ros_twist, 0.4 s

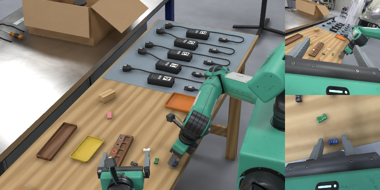R 425 -153 32, 40 -6 -91, -16 -99 -1, 45. L 462 173 303, 30 -95 -8, -95 -30 5, 110. Camera 15 1096 1207, 32 -76 -56, -93 -36 -4

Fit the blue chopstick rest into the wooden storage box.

right_twist: {linear: {x: 0.000, y: 0.002, z: -0.022}, angular: {x: -0.01, y: 0.00, z: -0.02}}
right_gripper: {position: 0.045}
left_twist: {linear: {x: 0.000, y: 0.000, z: 0.000}, angular: {x: 0.00, y: 0.00, z: 0.00}}
left_gripper: {position: 0.110}
